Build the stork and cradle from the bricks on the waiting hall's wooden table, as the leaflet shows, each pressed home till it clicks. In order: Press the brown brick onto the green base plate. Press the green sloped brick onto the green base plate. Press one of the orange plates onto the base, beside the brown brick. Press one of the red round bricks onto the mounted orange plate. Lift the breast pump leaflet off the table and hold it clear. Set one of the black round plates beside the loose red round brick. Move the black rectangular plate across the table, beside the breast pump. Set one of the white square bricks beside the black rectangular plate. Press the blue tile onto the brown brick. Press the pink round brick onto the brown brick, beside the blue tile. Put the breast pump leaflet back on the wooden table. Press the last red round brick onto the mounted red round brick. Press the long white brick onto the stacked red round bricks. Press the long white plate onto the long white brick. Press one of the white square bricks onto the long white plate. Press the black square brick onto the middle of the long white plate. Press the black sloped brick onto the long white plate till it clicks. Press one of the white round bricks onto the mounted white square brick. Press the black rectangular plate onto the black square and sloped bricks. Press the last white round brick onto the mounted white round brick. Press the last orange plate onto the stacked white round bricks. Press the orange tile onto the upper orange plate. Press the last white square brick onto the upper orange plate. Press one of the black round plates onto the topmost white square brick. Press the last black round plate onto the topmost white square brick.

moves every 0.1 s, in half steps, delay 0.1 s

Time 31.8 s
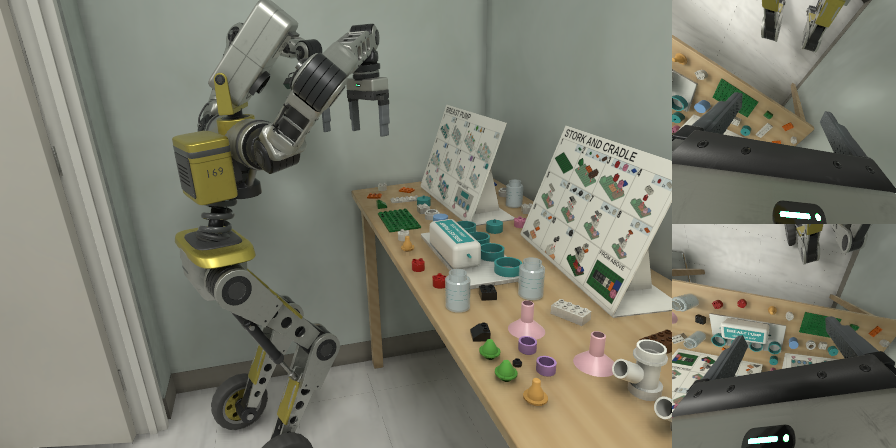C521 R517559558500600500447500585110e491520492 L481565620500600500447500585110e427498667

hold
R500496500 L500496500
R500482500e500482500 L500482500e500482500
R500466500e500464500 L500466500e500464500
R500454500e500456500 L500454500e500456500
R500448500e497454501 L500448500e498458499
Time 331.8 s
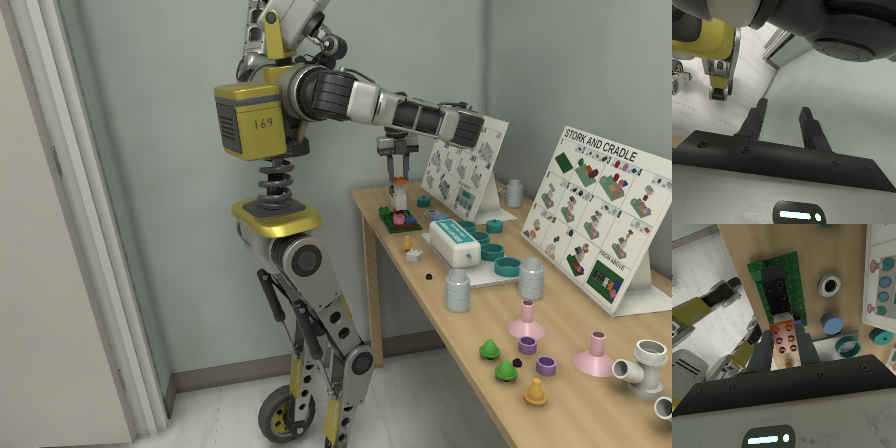C521 R537603599500600500599500512031e567556534 L465551626438578508461461583046e450468657

hold
hold
hold
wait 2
R501470496500498500506
R505446487500496500500
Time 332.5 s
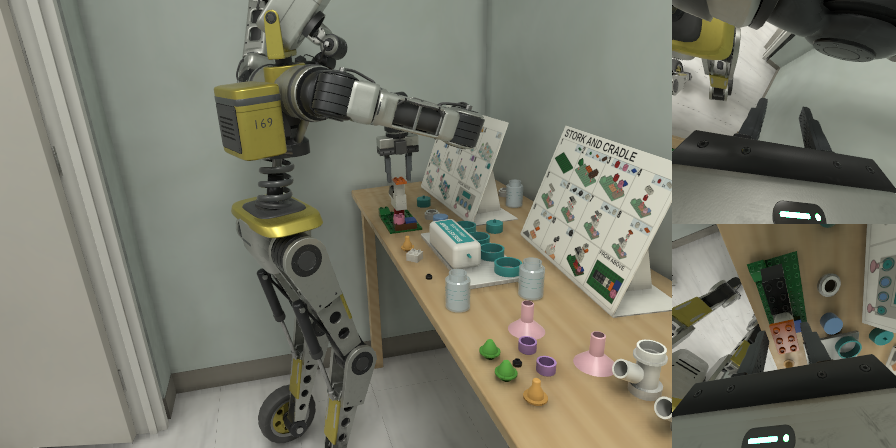C521 R537603599500600500599500512046e567556534 L465551626438578508461461583046e450468657

R520462456500488500500
R540492423500478500500
R554508405500472500500
R562512401500470500500
R566512400498470499500
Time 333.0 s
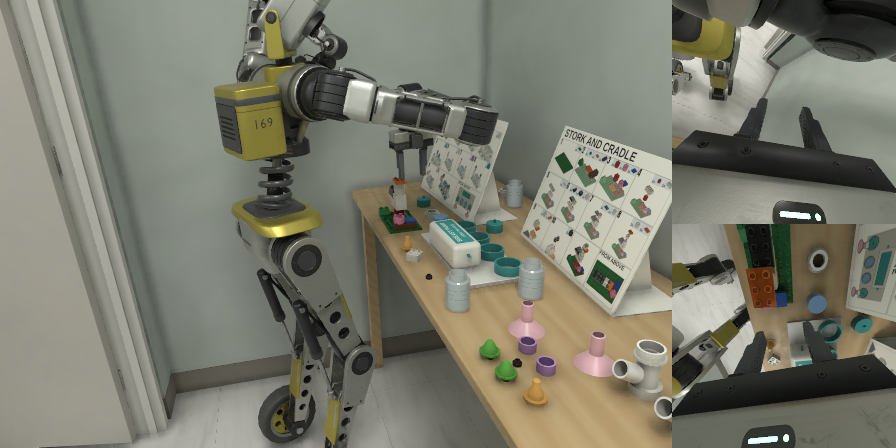C521 R547597582500600501596500530052e570551517 L465551626438578508461461583046e450468657

R566510400498472499500
R565504400500472500500
R563500397500470500500
R561494396498470499500
R561488396498472499500
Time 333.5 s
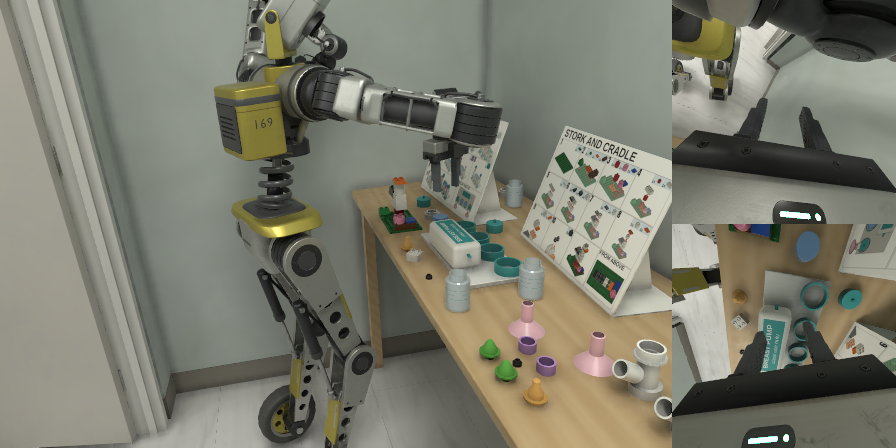C521 R565598554500600501584499554052e562544484 L465551626438578508461461583046e450468657

R561486398500470500500
R563488399500470500500
R568496401498470499500
R575506407498470499500
R583520419500470500500
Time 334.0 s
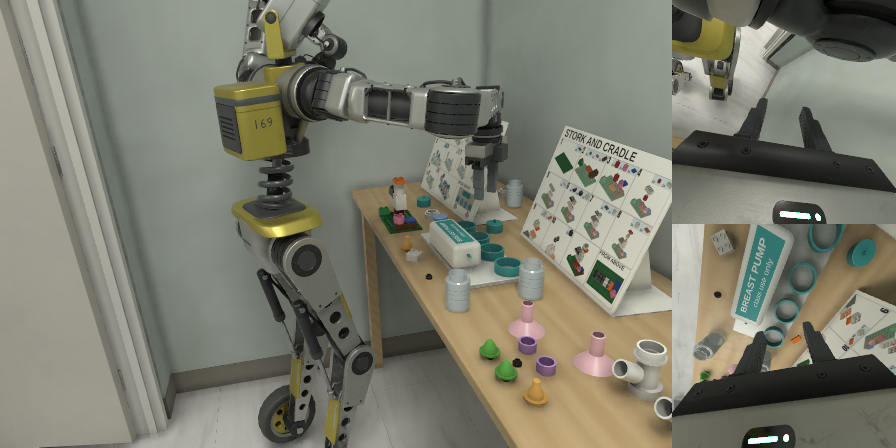C521 R582596527500600500566500575052e548535465 L465551626438578508461461583046e450468657

R586536430500470500500
R579560445498470499500
R567580460498472499500
R545590475498474499500
R523588489499476497500e520520522
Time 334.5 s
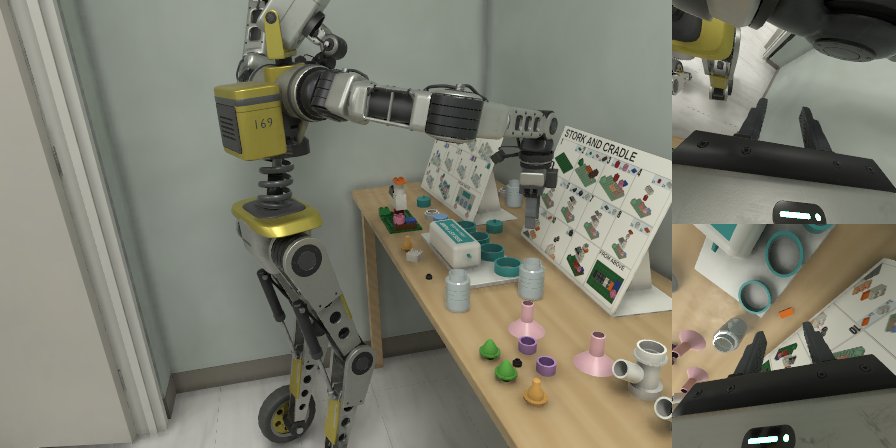C521 R603611511499600500544500590052e548537466 L465551626438578508461461583046e450468657

R507574498501482498500
R502556501501486498500
R499534502
hold
hold
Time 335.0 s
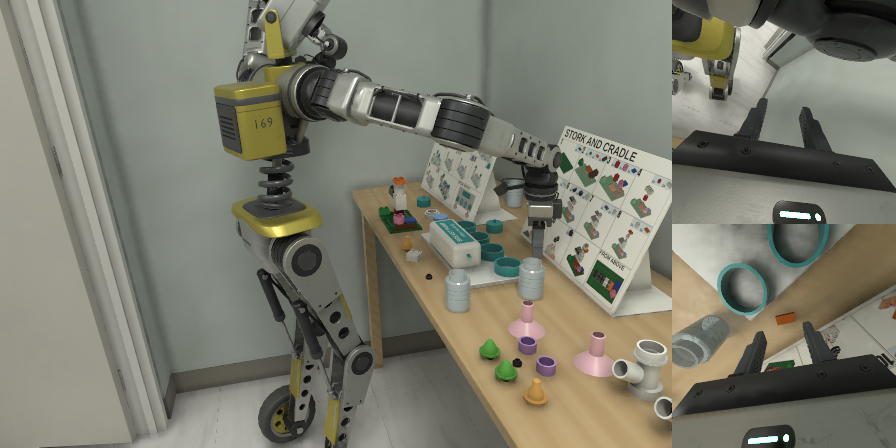C521 R605626510500600500532500595052e552541470 L465551626438578508461461583046e450468657

hold
hold
R499516502
R499532504
R499540504
R501538504499500502500
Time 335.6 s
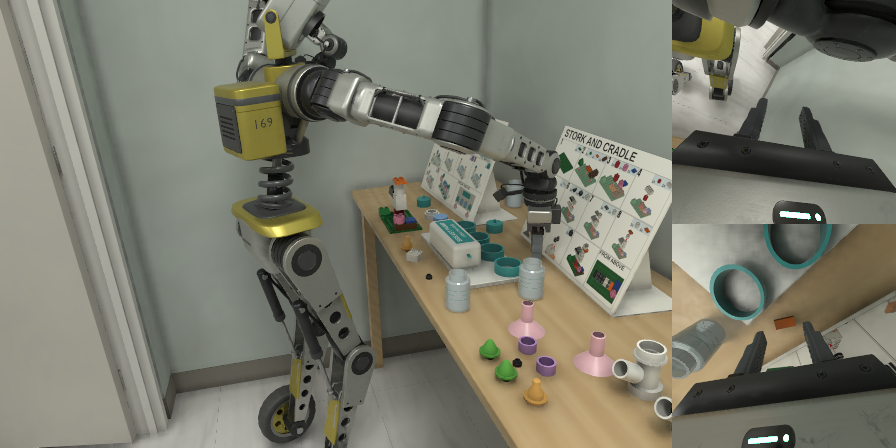C521 R604630511500600500532500595052e553543471 L465551626438578508461461583046e450468657

R499530502
R499522502
R500512500
R500508500
hold
